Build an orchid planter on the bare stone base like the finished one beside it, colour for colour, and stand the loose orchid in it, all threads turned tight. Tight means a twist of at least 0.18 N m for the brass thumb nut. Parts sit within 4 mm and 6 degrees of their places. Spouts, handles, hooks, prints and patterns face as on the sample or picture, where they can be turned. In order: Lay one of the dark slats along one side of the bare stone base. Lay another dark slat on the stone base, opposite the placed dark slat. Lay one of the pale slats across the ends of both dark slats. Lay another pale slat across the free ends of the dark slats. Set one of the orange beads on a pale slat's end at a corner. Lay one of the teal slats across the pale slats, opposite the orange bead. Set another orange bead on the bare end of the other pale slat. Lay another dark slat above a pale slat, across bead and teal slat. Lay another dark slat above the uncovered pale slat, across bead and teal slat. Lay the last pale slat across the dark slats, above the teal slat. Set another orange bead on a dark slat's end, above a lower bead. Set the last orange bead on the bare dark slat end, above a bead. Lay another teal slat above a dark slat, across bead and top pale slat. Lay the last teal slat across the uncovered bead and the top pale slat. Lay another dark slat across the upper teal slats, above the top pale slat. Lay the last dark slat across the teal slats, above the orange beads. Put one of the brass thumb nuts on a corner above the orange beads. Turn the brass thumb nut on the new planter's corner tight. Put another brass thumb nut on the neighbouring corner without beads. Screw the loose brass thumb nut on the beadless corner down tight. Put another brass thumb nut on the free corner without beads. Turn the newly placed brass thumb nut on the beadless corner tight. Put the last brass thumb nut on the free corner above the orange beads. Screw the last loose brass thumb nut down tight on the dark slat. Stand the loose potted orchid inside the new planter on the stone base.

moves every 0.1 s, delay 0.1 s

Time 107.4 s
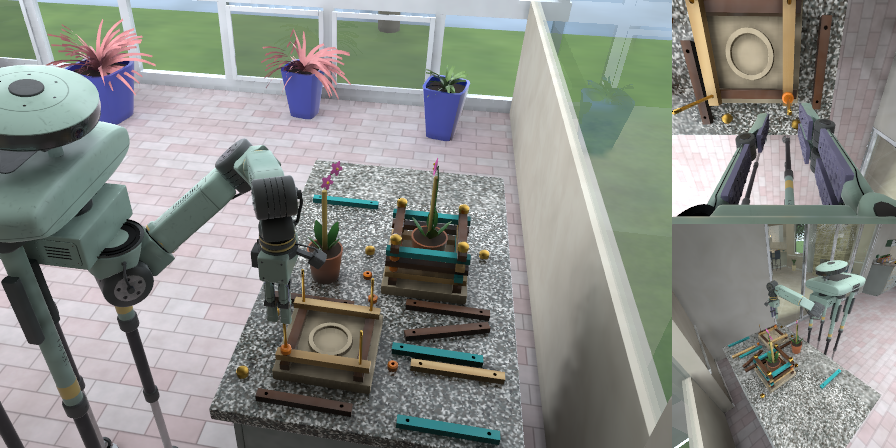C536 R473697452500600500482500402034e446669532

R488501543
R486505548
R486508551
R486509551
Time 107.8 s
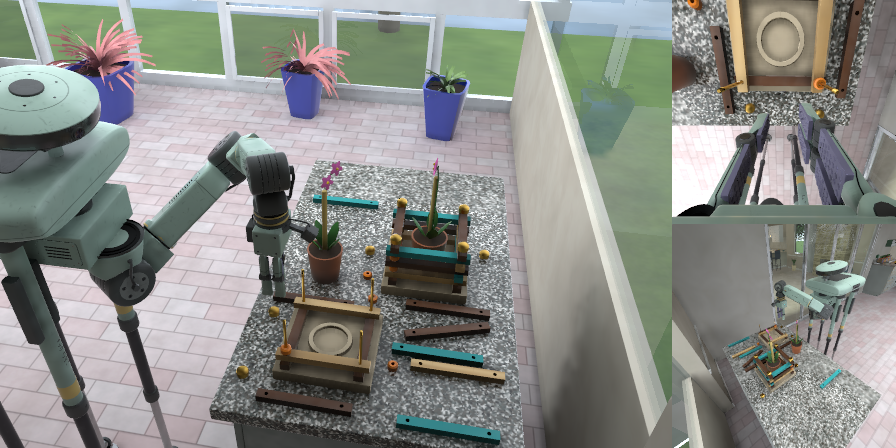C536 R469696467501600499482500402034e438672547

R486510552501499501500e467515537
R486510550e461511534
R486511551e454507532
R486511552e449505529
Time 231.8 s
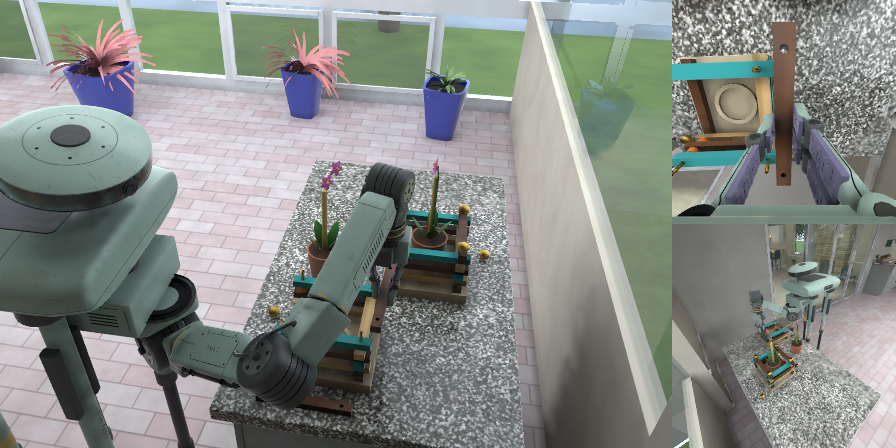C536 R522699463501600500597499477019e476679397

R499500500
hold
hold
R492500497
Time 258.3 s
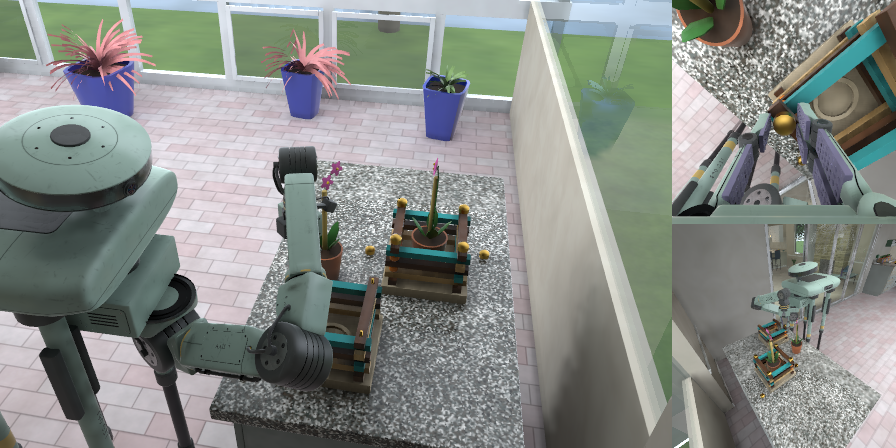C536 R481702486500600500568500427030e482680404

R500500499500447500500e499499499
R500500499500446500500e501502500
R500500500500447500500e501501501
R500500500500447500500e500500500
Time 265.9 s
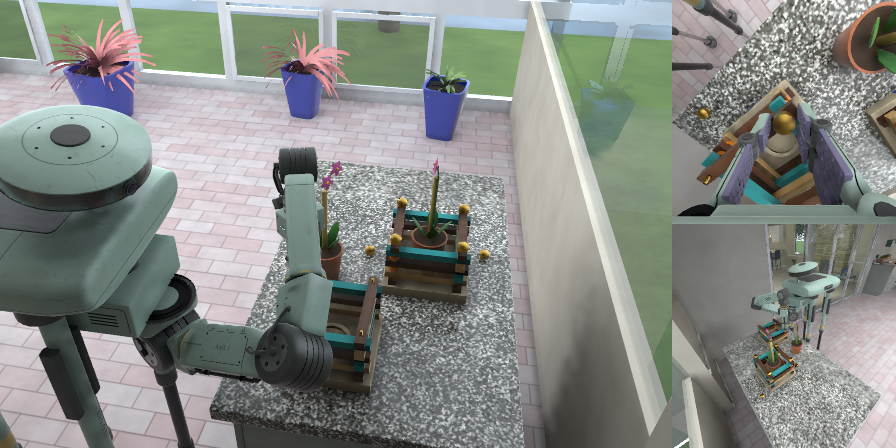C536 R481703485500600500572500570031e482680404

R500500500500446500500e499498500
R500500500500446500500e498498499
R500500500500445500500e503503502
R500500500500445500500e504504503
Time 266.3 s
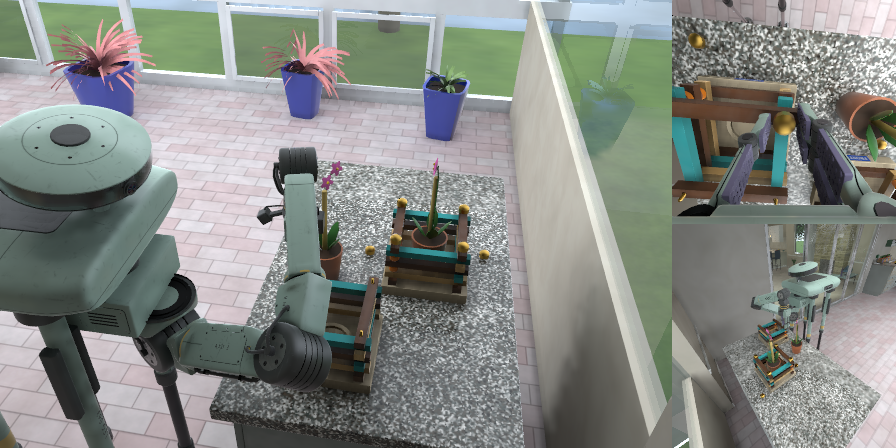C536 R481703485500600500510500599031e482680403

R501500500500445500500e501501501
R500500500500446500500e502502502
R500500500500446500500e506506505
R500500501500449500500e510510507
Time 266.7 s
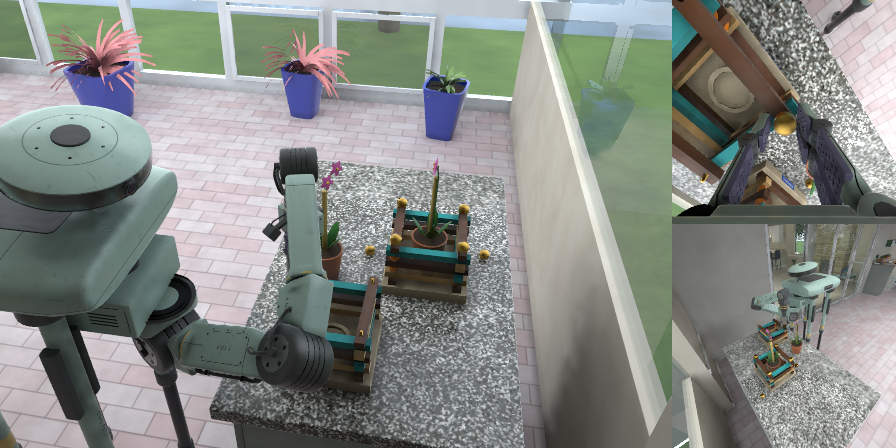C536 R481703485500600500427500568031e483681404

R500500500500468500500
hold
R500500500
hold
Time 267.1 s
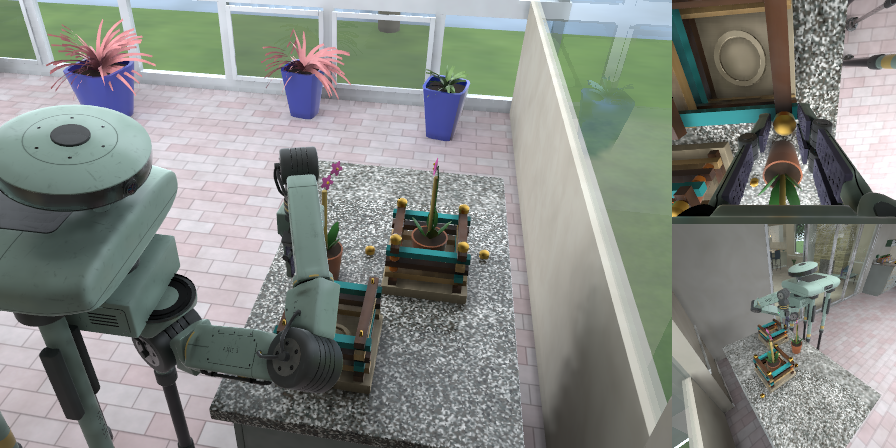C536 R481703485500600500403500526031e486685406

R500500500500501500491
R500500500500505500500
R500500500500512500500
R500500500500529500500e482480489
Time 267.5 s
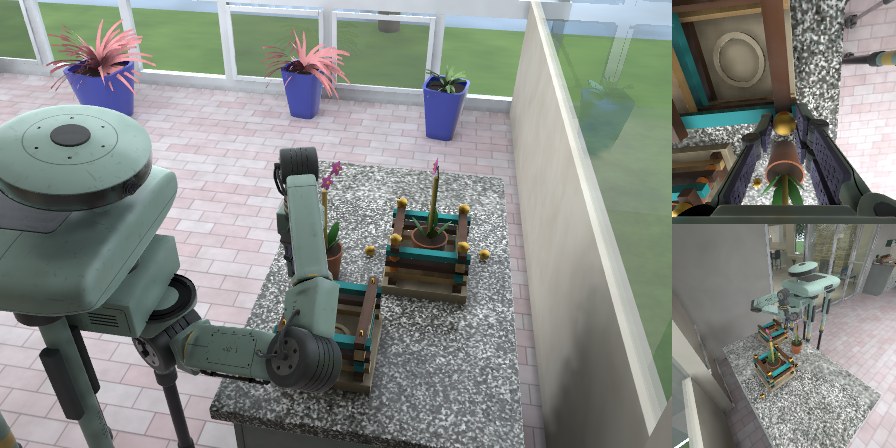C536 R481703486500600500405500531024e486684406

R500500500500545500500
R500500500500553500500
R500500500500555500496e473474491
R500500500500554500500e486487496
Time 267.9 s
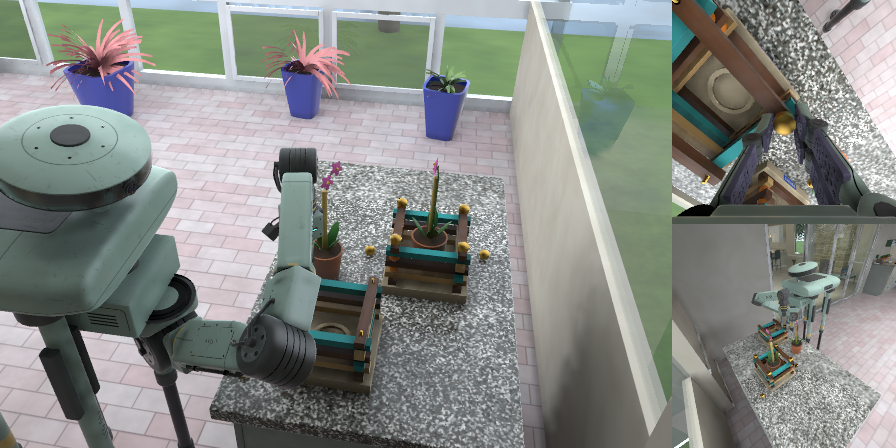C536 R481703485500600500444500583024e476674401

R500500500500554500500e497497499
R500500500500554500500e501501500
R500500500500555500500e502501501
R500500500500554500500e502501501
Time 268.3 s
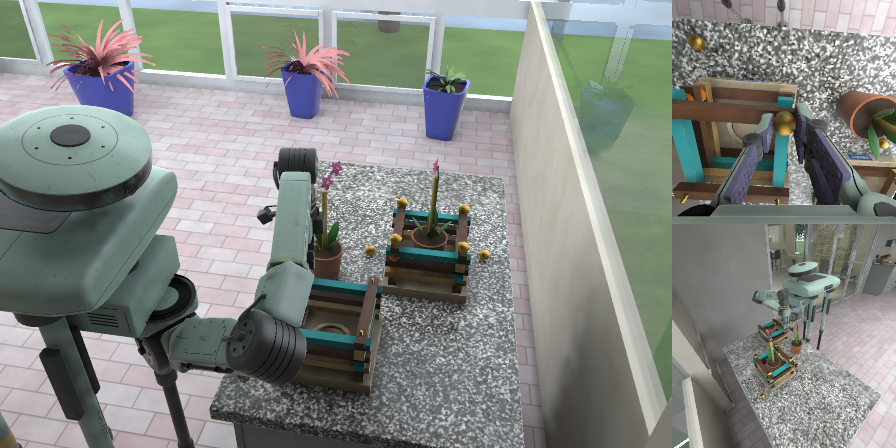C536 R481703485500600500512500599024e472671400

R500500500500555500500e501501501
R500500500500555500500e501501501
R500500500500554500500e497497499
R500500500500554500500e495495499
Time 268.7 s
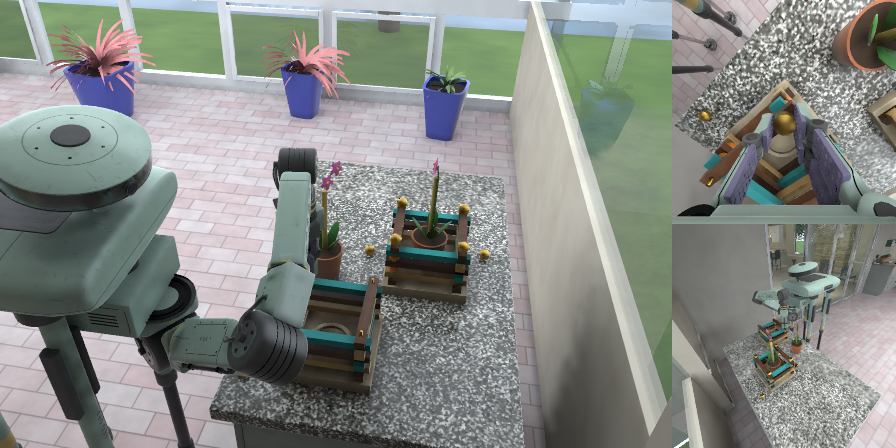C536 R481703485500600500585500553024e473671400

R500500500500555500500e498498500
R500500500500554500500e501501501
R500500501500555500500e501501501
R500500501500554500500e501501501
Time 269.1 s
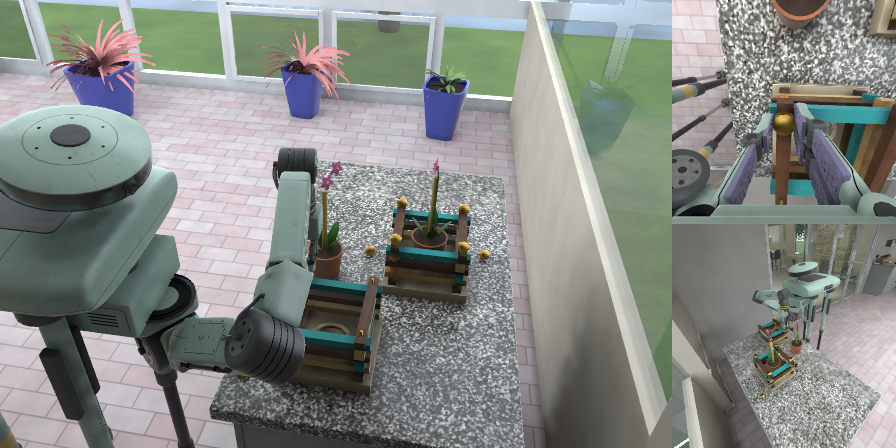C536 R481703485500600500597500475024e472670400

R500500500500555500500e502501501
R500500500500555500500e502501501
R500500500500554500500e501500501
R501500500500554500500e501501501
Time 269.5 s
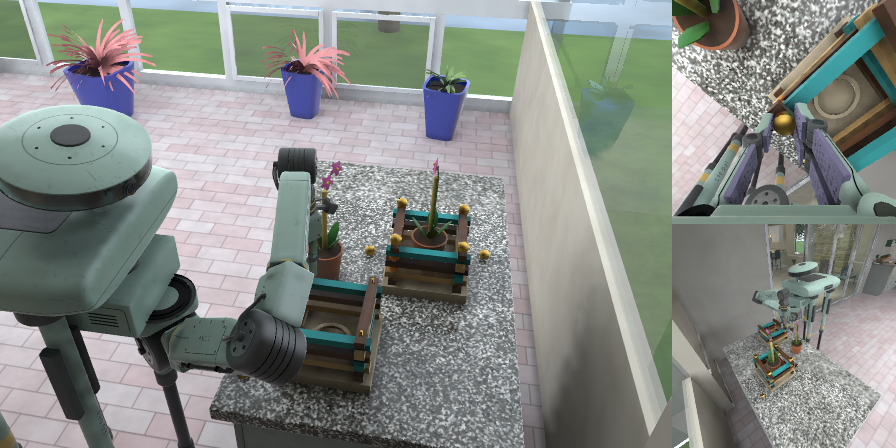C536 R481703486500600500548500412024e472671400

R501500500500554500500e502501501
R501500500500554500500e499498500
R500500500500555500500e496496500
R500500500500554500500e498498500
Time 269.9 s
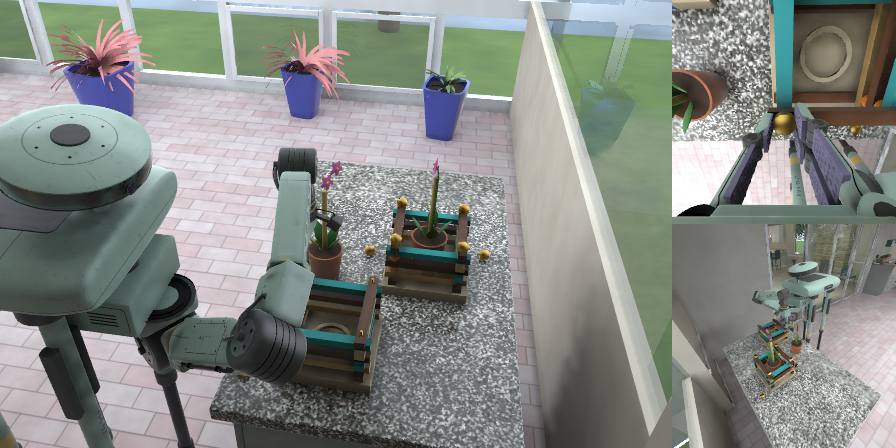C536 R481703486500600500470500404024e472671400

R500500500500555500500e500499501
R500500500500555500500e488489498
R500500500500550500500e478480497
R500500500500531500500
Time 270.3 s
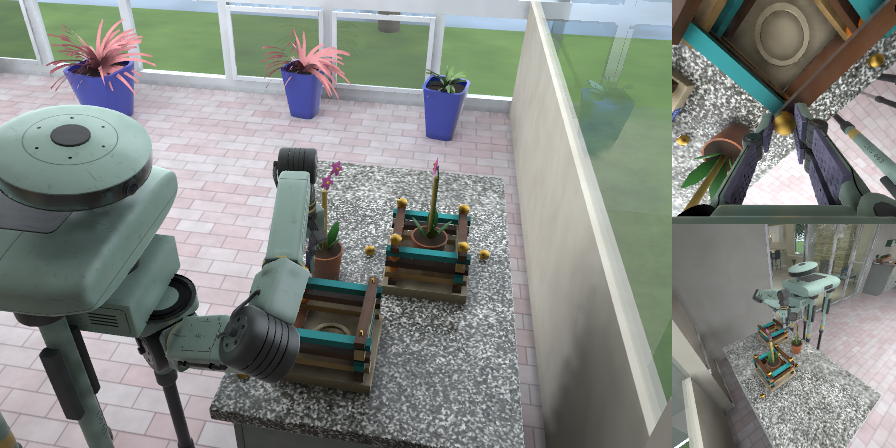C536 R481703486500600500410500455024e470668400

R500500500500512500500
hold
hold
R500500500500495500510
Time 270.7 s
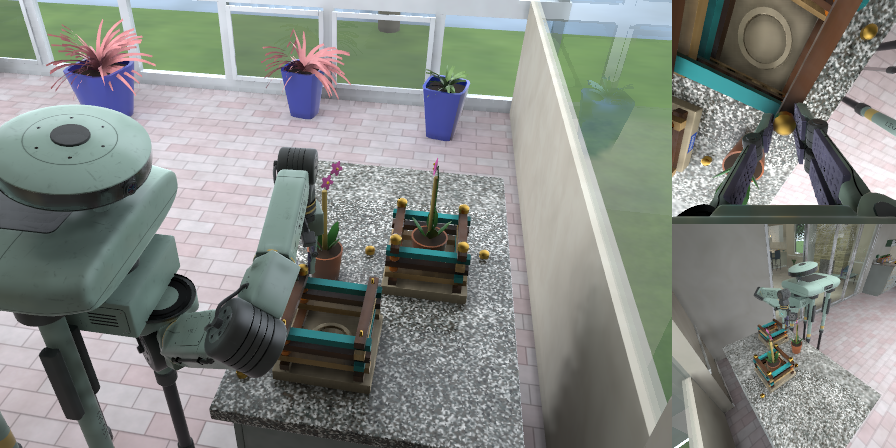C536 R481703486500600500404500473024e465664399

R500500500500487500507
R500500500500470500500e522520504
R500500500499454500500
R500501500499448500500e536534512
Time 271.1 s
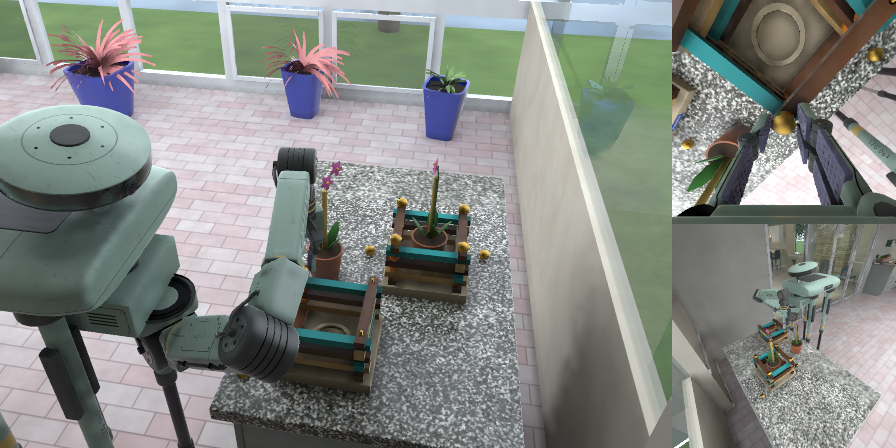C536 R481703486500600500417500444031e470668400

R500500500500447500500e531531513
R500500500500446500500e517517508
R500500500500446500500e507507504
R499500500500445500500e503503502
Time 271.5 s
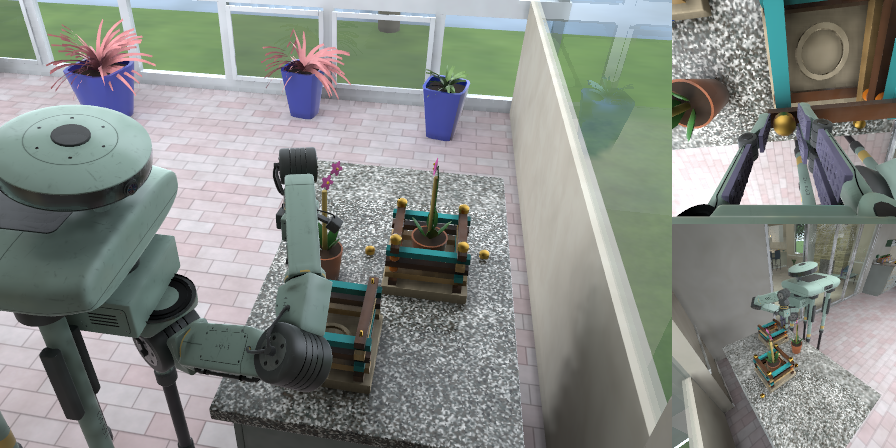C536 R481703486500600500472500404031e482680403

R500500500500445500500e501501501
R500500500500446500500e499499500
R500500500500445500500e498498499
R500500500500446500500e498498499
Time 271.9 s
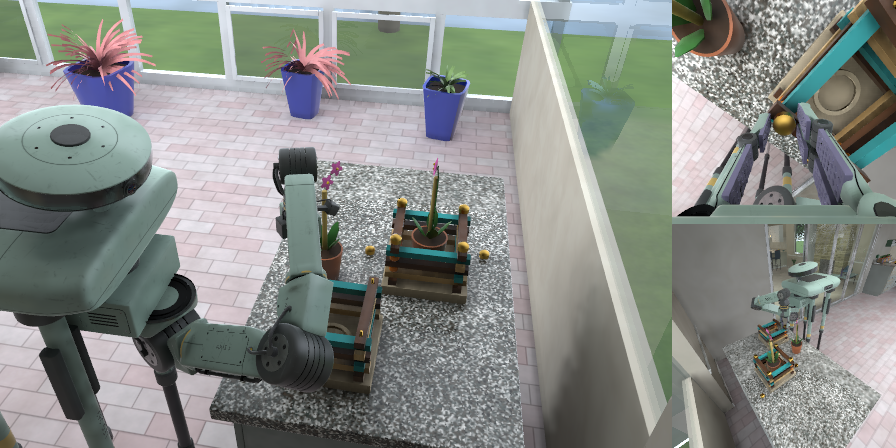C536 R481703486500600500559500419031e483681404

R500500500500447500500e498498499
R500500500500445500500e498498499
R500500499500445500500e499499499
R500500499500445500500e502502501
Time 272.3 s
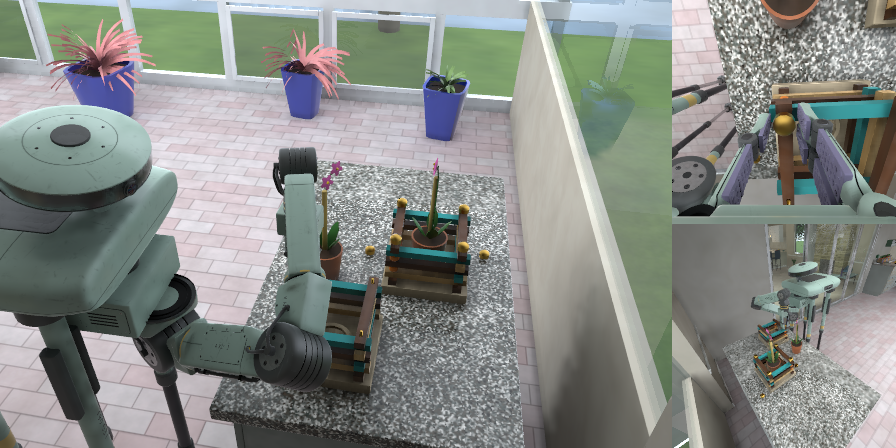C536 R481703486500600500599500486031e482680404

R500500500500445500500e502502501
R500500500500446500500e500500500
R500500500500446500500e499499499
R500500500500447500500e498499499
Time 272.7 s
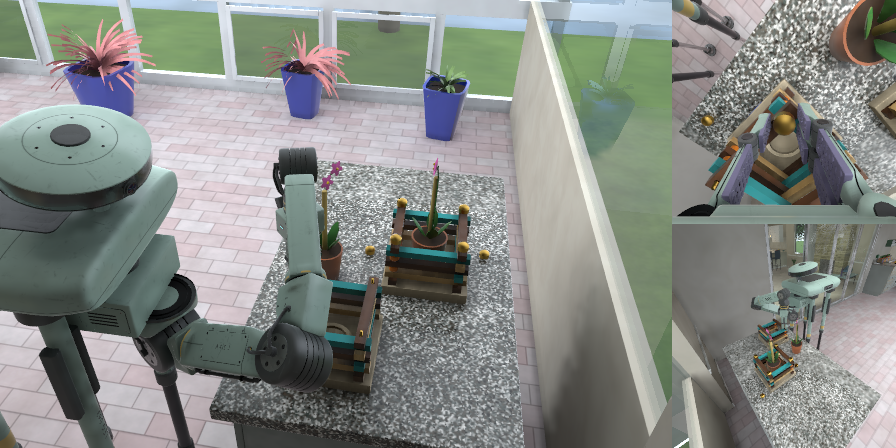C536 R481703485500600500578500562031e482680404

R501500500500445500500e498498499
R501500500500445500500e499499499
R500500500500445500500e503503502
R500501500500446500500e503504502
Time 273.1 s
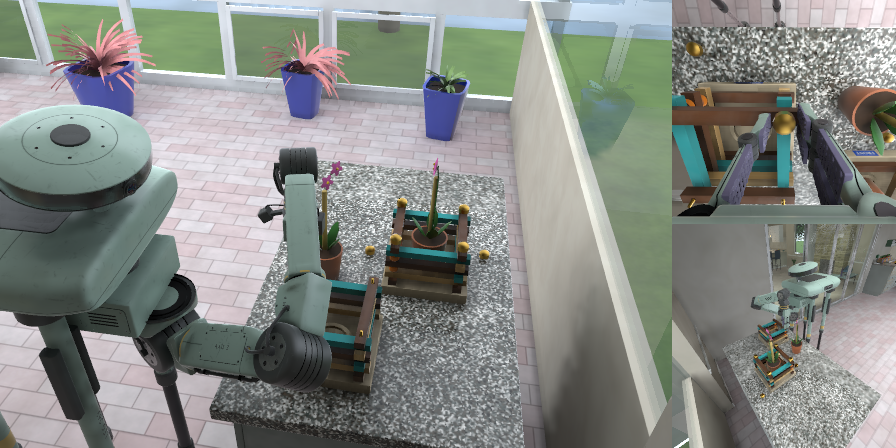C536 R481703485500600500508500600031e482680403

R500500500500446500500e501500501
R500500500500445500500e499498500
R500500500500446500500e502502502
R500500501500446500500e506507504
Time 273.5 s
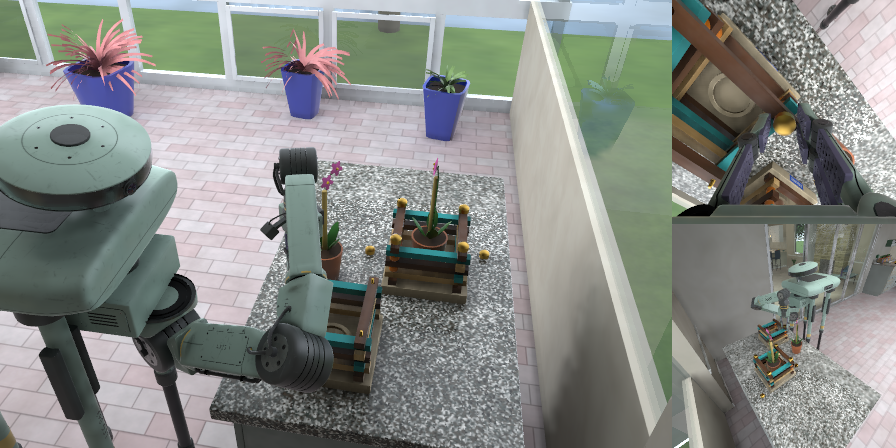C536 R481703485500600500434500575031e482681404

R500500501500450500500e510510507
R500500500500468500500
R500500500500488500500
hold
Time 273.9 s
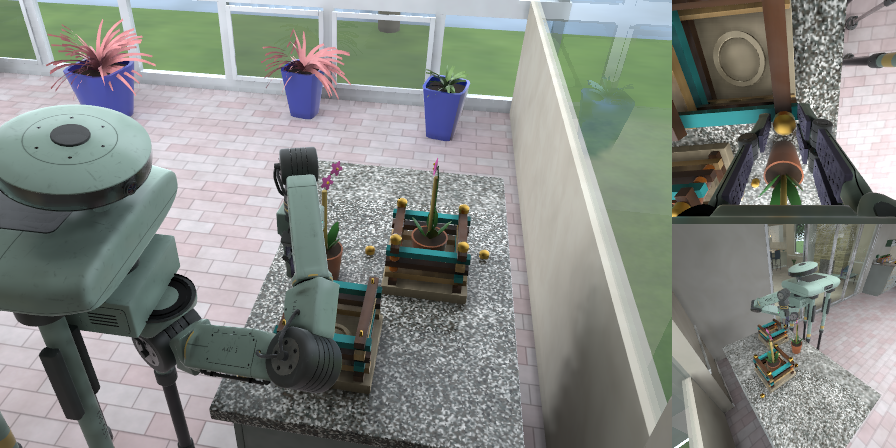C536 R481703486500600500404500526031e486684406

hold
R500500500500505500491
R500500500500513500500
R500500500500529500500e482480489
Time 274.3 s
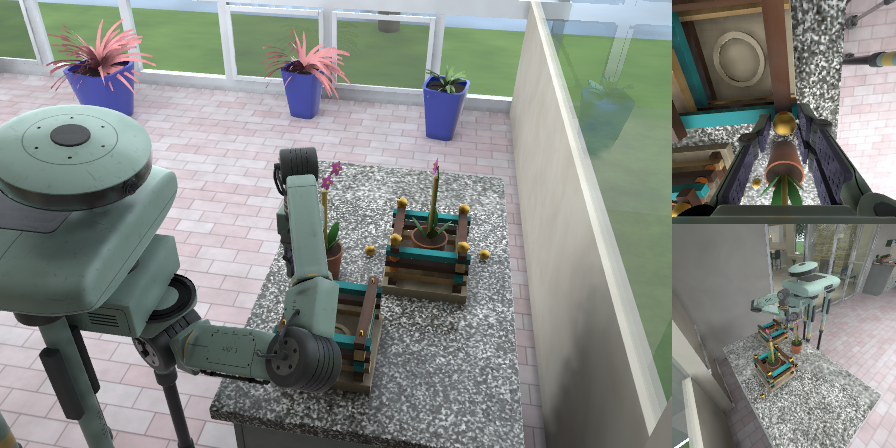C536 R481703486500600500404500528030e486684406

R500500500500545500500
R500500500500552500496
R500500500500554500500e473474490
R500500500500554500500e486487496
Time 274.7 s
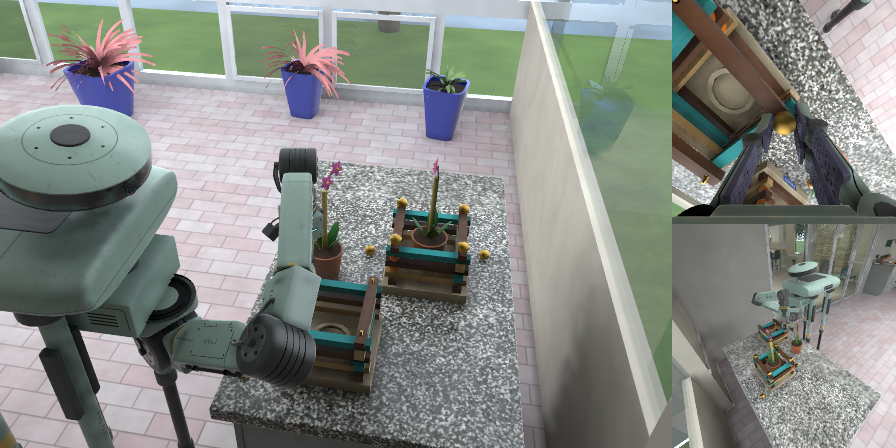C536 R481703485500600500444500583024e476674401

R500500500500554500500e497497499
R500500500500555500500e501501500
R500500500500555500500e501502500
R500500500500554500500e502502500
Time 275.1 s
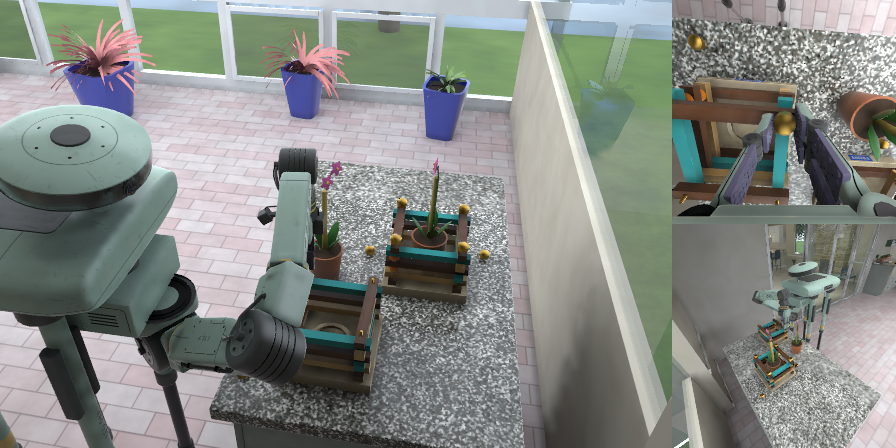C536 R481703485500600500521500598024e472670400

R500500500500555500500e502501500
R500500500500554500500e501501500
R500500500500553500500e501501501
R500500500500554500500e501501501
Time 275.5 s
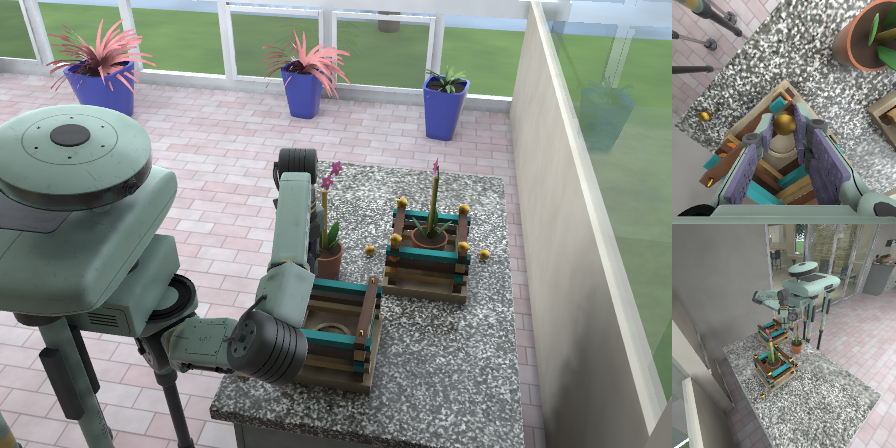C536 R481703485500600500586500552024e473671400

R500500500500554500500e497497500
R500500501500554500500e496496500
R500500501500554500500e498498500
R500500500500554500500e501500501
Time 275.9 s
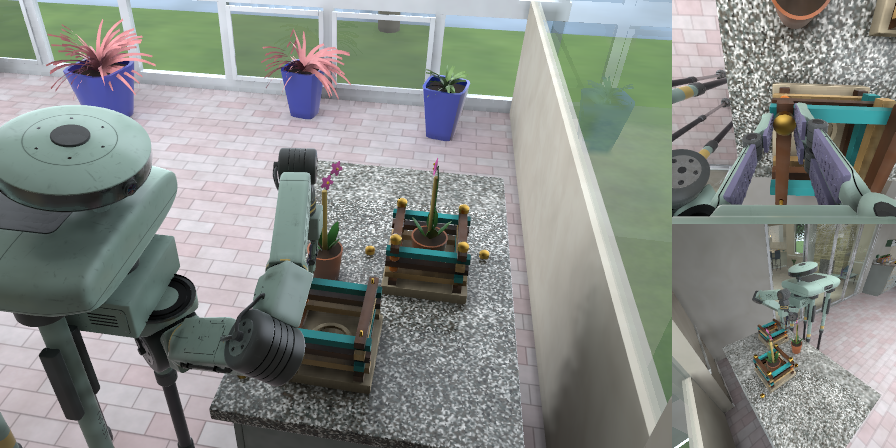C536 R481703485500600500597500474024e472670400

R500500500500554500500e501501501
R500500500500555500500e501501501
R500500500500555500500e501500502
R501500500500554500500e501500501
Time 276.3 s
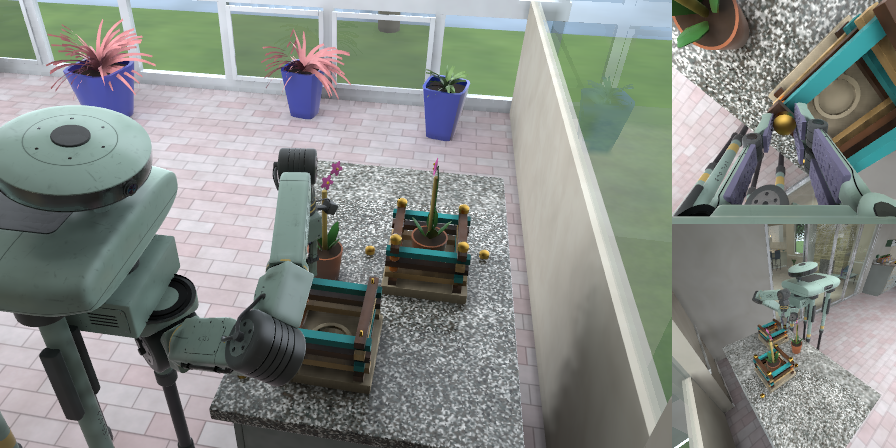C536 R481703486500600500548500412024e472671400

R501500500499554500500e502501502
R501500500499554500500e502501502
R501500500500556500500e499498500
R500500500500555500500e497496499
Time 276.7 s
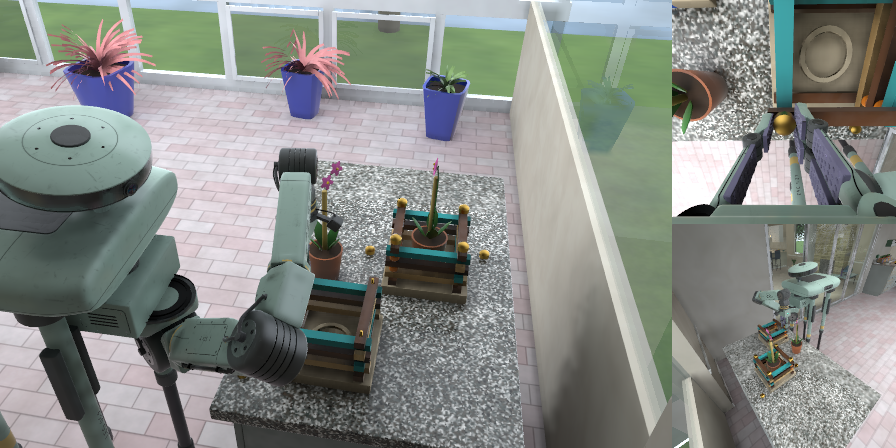C536 R481703486500600500470500405024e473671400

R500500500499555500500e497496500
R500500500499555500500e487488498
R500500500499551500500e478480497
R500500500500531500500
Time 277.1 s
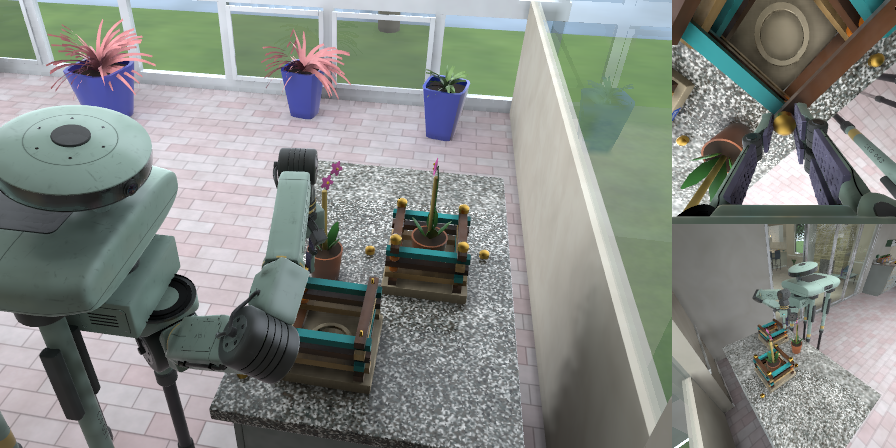C536 R481703486500600500410500456024e470668400

R500500500500512500500
hold
hold
R500500500500495500510
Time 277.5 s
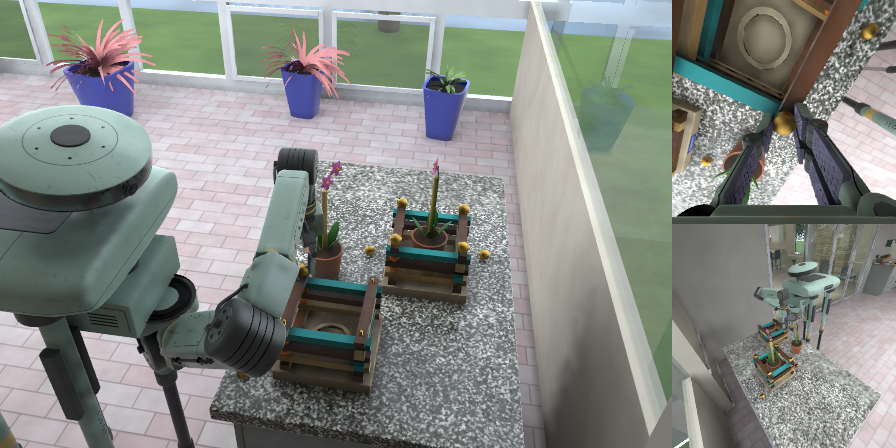C536 R481703486500600500404500474024e465664399

R500500500500487500507e511509502
R500500500500470500500
R500500500500455500500e532529508
R500500500499447500500
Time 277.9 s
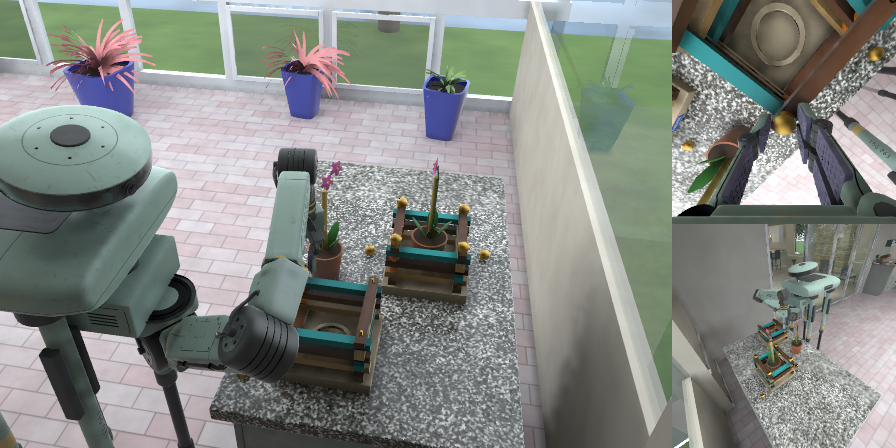C536 R481703486500600500417500445031e470668400

R500500500500447500500
R500500500500445500500e517518508
R500501500500445500500e507507504
R500500500499445500500e503502502
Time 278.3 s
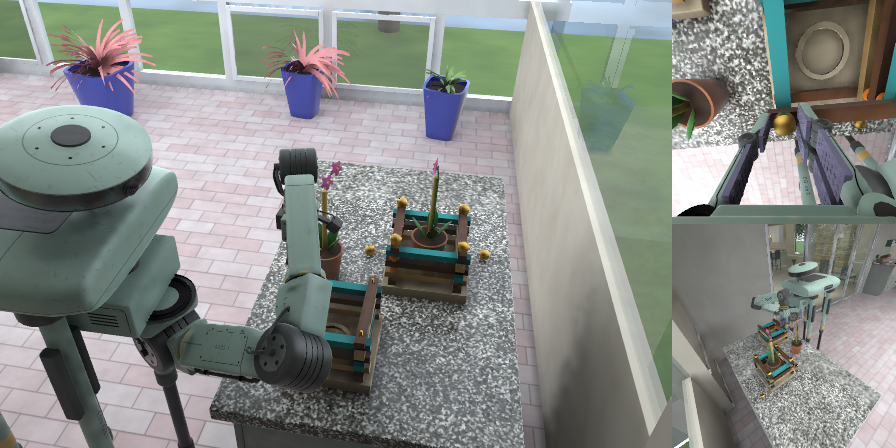C536 R481703486500600500481500402031e482680403

R500500500500445500500e501501501
R500500500500447500500e499499499
R499500500500446500500e498498499
R499500500500446500500e498498499
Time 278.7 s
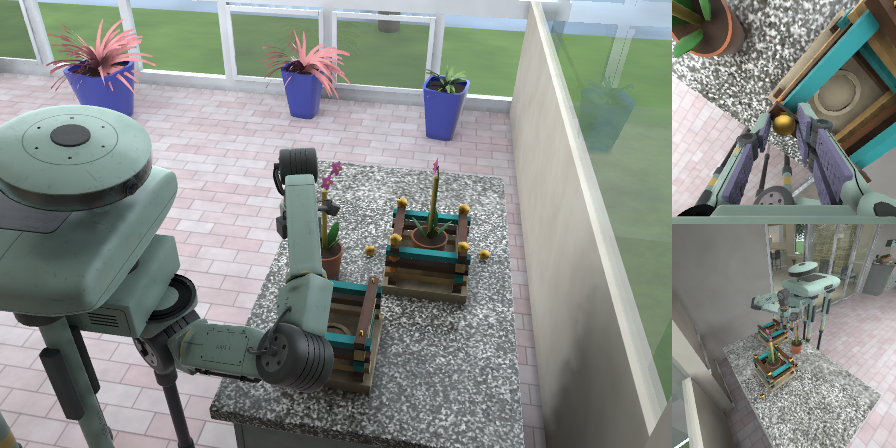C536 R481703485500600500558500419031e482681404

R500500500500445500500e498498498
R501500499500445500500e499499499
R500500499500445500500e502503501
R500500500500446500500e502503501
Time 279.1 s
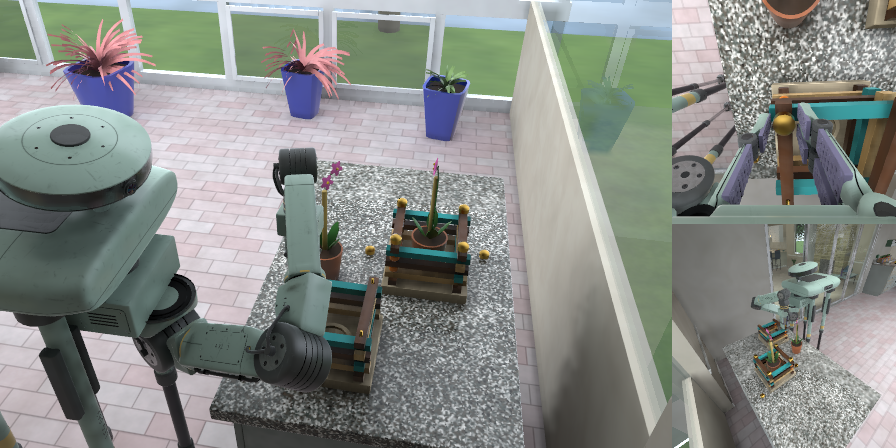C536 R481703485500600500599500486031e482680403

R500500500500446500500e500500500
R500500500500446500500e498498499
R500500500500446500500e498498499
R501500500500446500500e499499499
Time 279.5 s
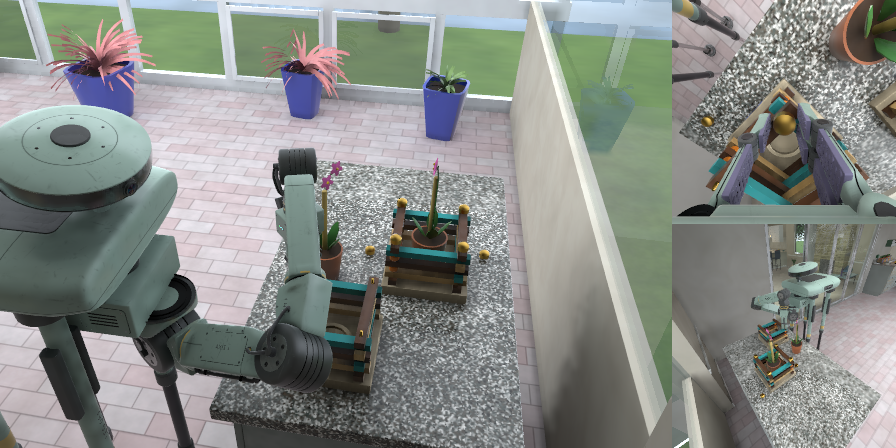C536 R481703485500600500578500562031e482680404

R500500500500446500500e499498499
R500500500500446500500e503503501
R500500500500446500500e503504502
R501500500500446500500e501501501
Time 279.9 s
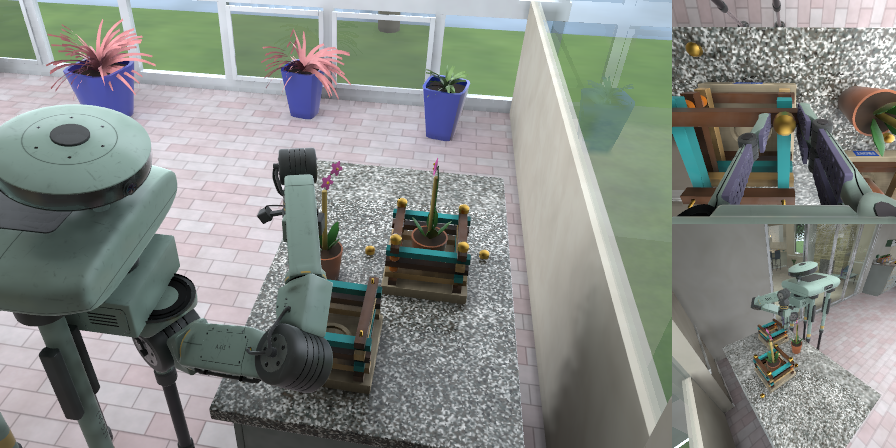C536 R481703485500600500508500600031e482681404

R500500500500447500500e499498500
R500500500500445500500e498498500
R500500500500445500500e501501502
R500500501500447500500e506506504
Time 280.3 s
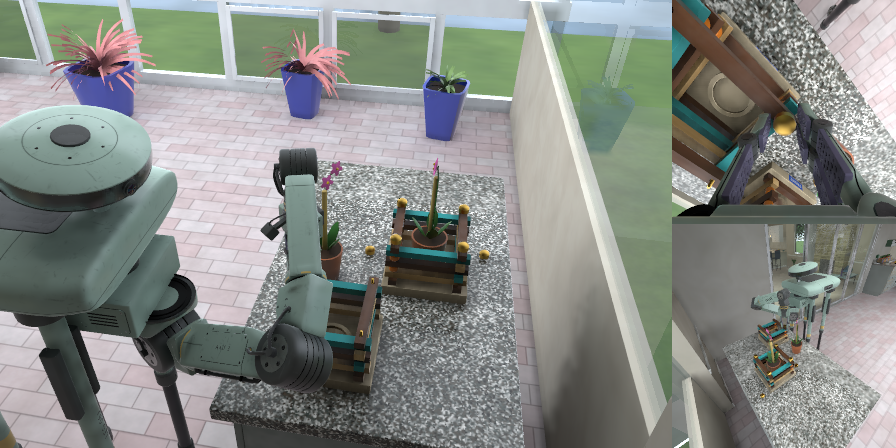C536 R481703485500600500441500581031e482681404

R500500501500449500500e511511507
R500501500500468500500
R500500500500488500500
R500500500
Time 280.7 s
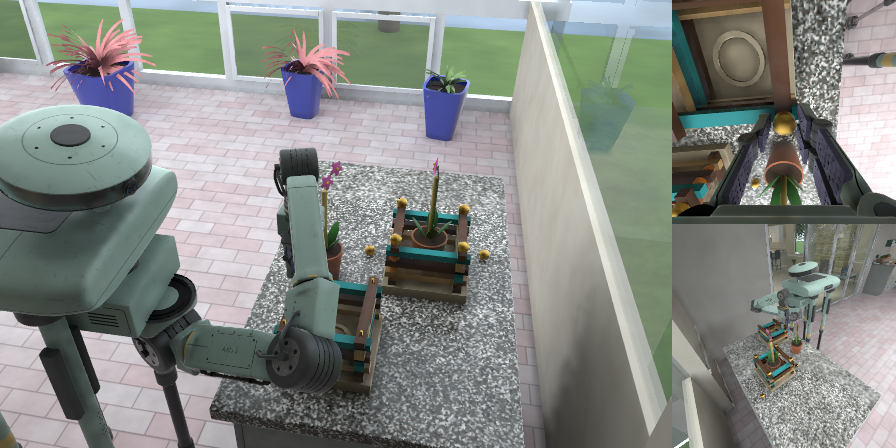C536 R481703486500600500404500526031e486685406

hold
R500500500500501500489
R500500500500505500500
R500500500500512500500
R500500499500529500500e482480490
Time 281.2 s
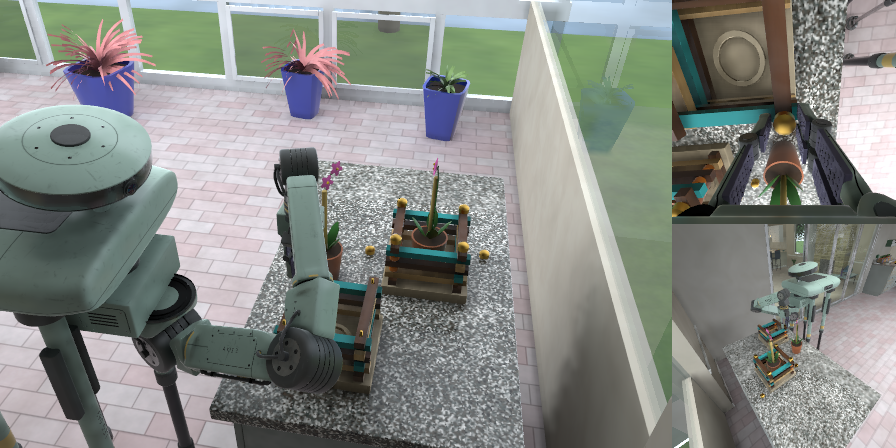C536 R481703486500600500404500527030e486684406

R500500499500545500500
R500500499500553500500e466465485
R500500499500554500494e472472491
R500500500499555500500e487487497
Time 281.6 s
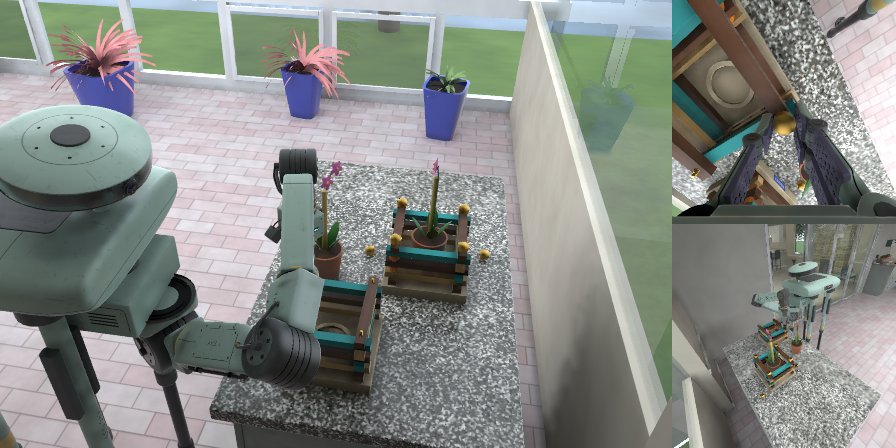C536 R481703485500600500435500576024e476674401

R500500500500555500500e498498500
R499500500500554500500e501501500
R500500500500554500500e501501500
R500500500500554500500e501501500
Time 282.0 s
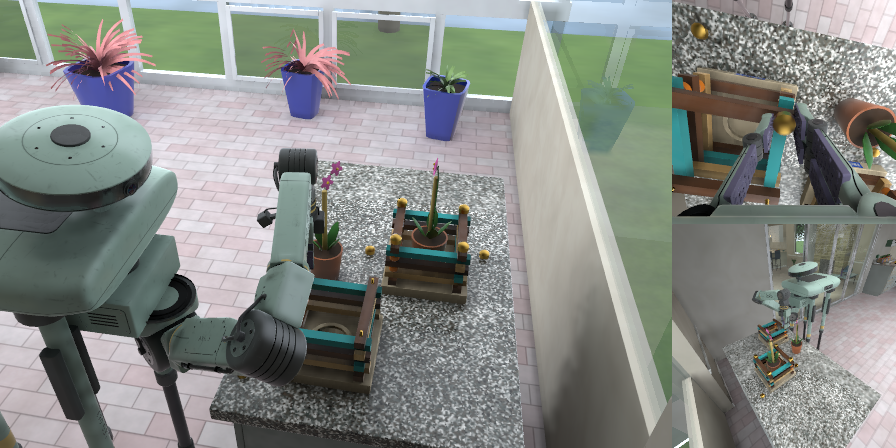C536 R481703485500600500511500599023e472671400

R500500500500555500500e501501500
R500500500500555500500e502502501
R500500500500554500500e497497500
R500500500500554500500e496496499
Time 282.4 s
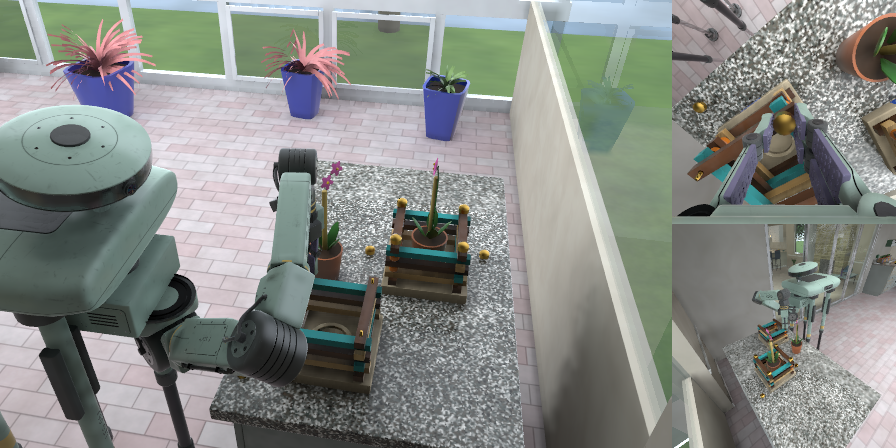C536 R481703485500600500579500561023e473671400

R500500500500554500500e499498500
R500500501500554500500e501501501
R500500501500555500500e501501501
R500500501500553500500e502501501
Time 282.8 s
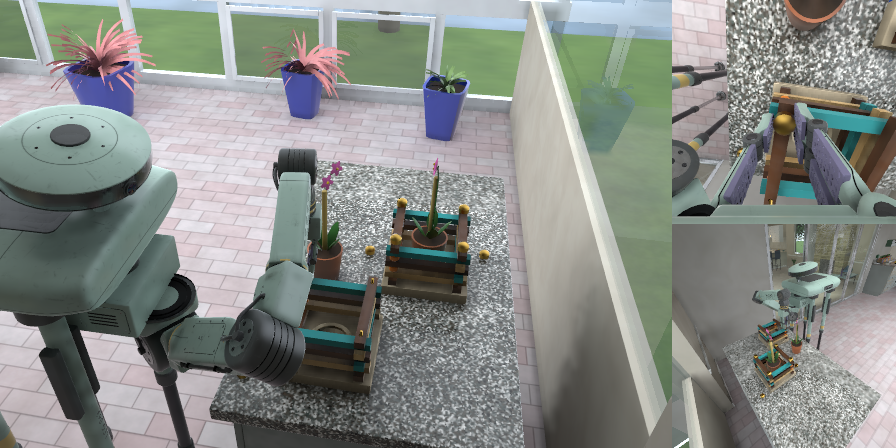C536 R481703485500600500599500485023e472670400

R500500500500555500500e502501500
R500500500500554500500e502501501
R500500500500555500500e501501501
R500500500500556500500e497498500
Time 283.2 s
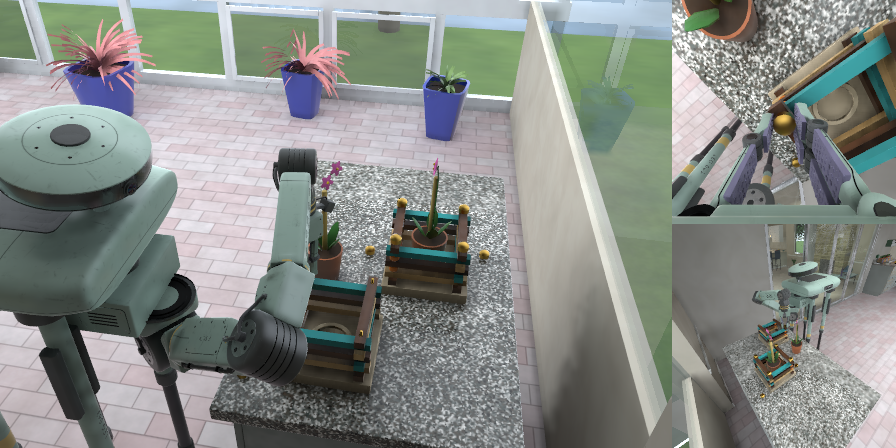C536 R481703486500600500560500420024e473671400

R500501500499552499500e497497500
R500501500499533499500e500498501
hold
hold
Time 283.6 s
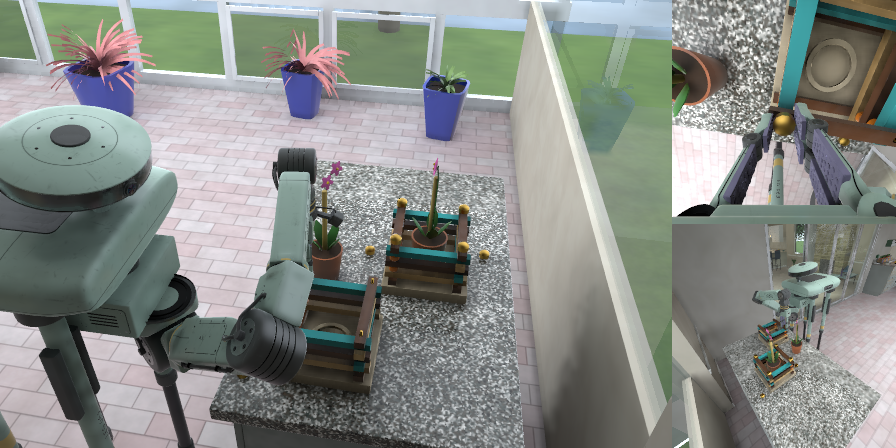C536 R481703485501600500500500400024e473671400

hold
R500501500500524501500e497498499
R500501500501547500500e497498499
R500501500500556500500e498499499
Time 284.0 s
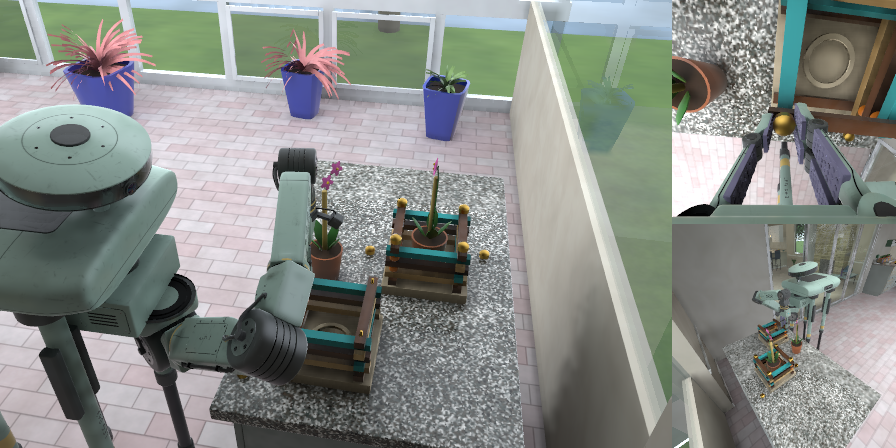C536 R481703485500600500491500400024e472670400

R500501500499557500500e499498501
R500501500499556501500e488488499
R500500500500554501500e478480497
R500501500500534500500
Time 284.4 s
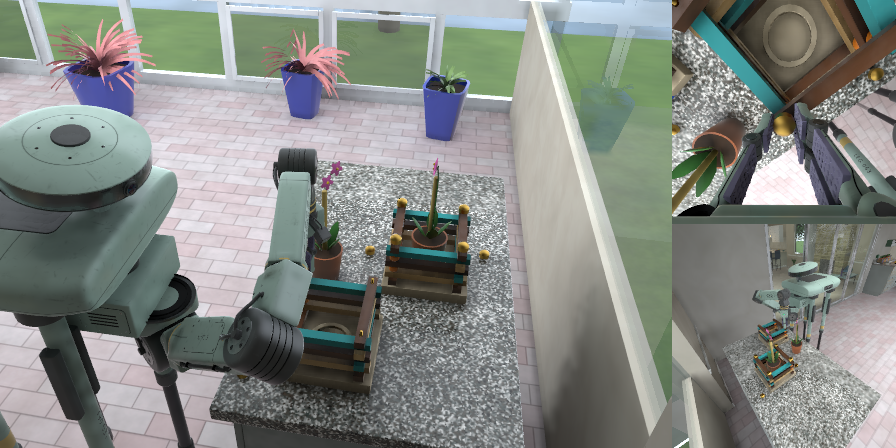C536 R481703485500600500422500437024e470668400

R500500500500513500500
hold
hold
R500500500500501501510
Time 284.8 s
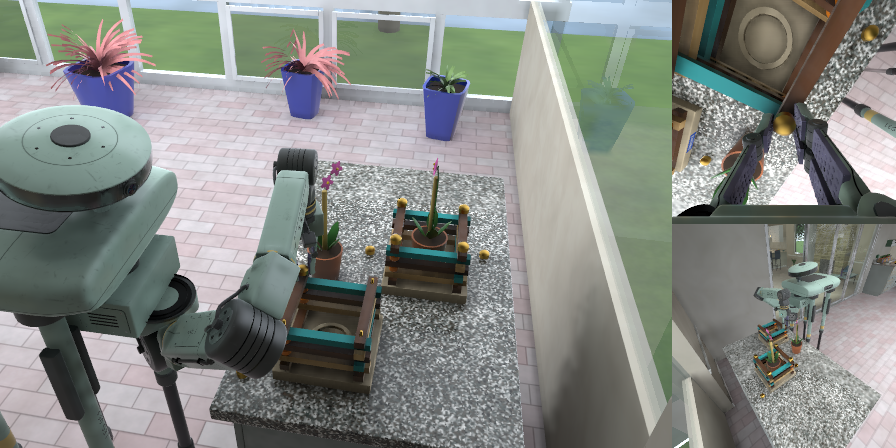C536 R481703485500600500404501472023e465665399

R500500500500501501507
hold
hold
R500500500500487500500
